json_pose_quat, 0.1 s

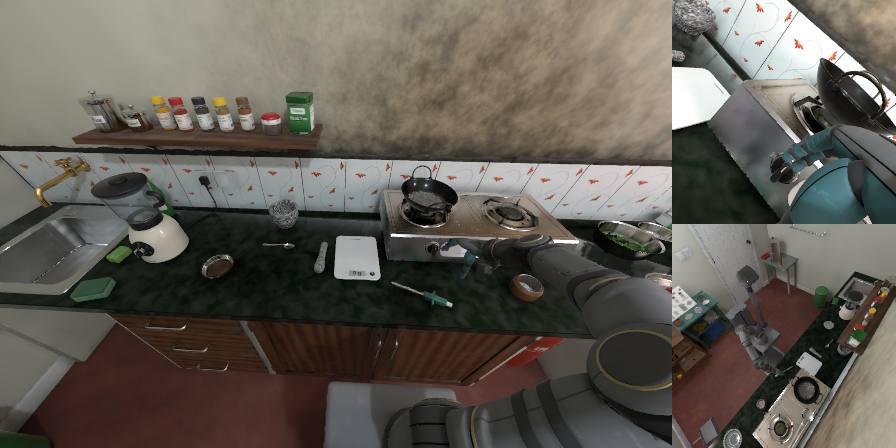R 464 -163 180, 8 17 -98, 96 25 12, 81, tips 13 -8 104, 18 87 105, 4 87 105. Base. Head 3 41. Camera 23 162 697, 75 4 -66, 5 -100 0
{"arm": {"position": [0.464, -0.163, 0.180], "rotation": [0.021, -0.603, -0.792, -0.094], "gripper": 0.081, "thumb": [0.013, -0.008, 0.104], "index": [0.018, 0.087, 0.105], "middle": [0.004, 0.087, 0.105]}, "base": [0.000, 0.000, 0.000], "head": [0.050, 0.721]}

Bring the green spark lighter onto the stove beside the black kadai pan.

{"arm": {"position": [0.450, -0.167, 0.160], "rotation": [0.014, -0.518, -0.853, -0.066], "middle": [0.004, 0.087, 0.106]}, "head": [0.052, 0.721]}
